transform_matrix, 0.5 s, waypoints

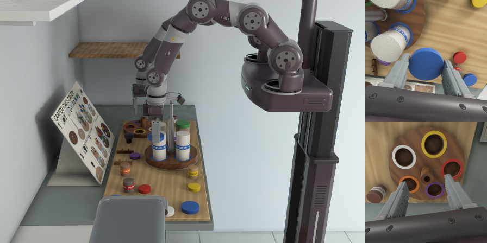R 546 -296 108, 1 0 -100, 98 19 1, 65. L 479 112 166, 1 1 -100, 1 100 1, 58. Base. Camera 436 1548 798, -3 -93 -37, -100 3 1
right matrix: -0.188 0.982 0.007 0.546 0.982 0.188 -0.003 -0.296 -0.004 0.006 -1.000 0.108; gripper: 0.065
left matrix: -1.000 0.013 0.013 0.479 0.014 1.000 0.010 0.112 -0.012 0.010 -1.000 0.166; gripper: 0.058
base: 0.000 0.000 0.000

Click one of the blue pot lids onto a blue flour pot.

right matrix: -0.188 0.982 0.007 0.546 0.982 0.188 -0.001 -0.296 -0.003 0.007 -1.000 0.108
left matrix: -1.000 0.014 0.006 0.470 0.014 1.000 0.002 0.038 -0.006 0.002 -1.000 0.181; gripper: 0.048
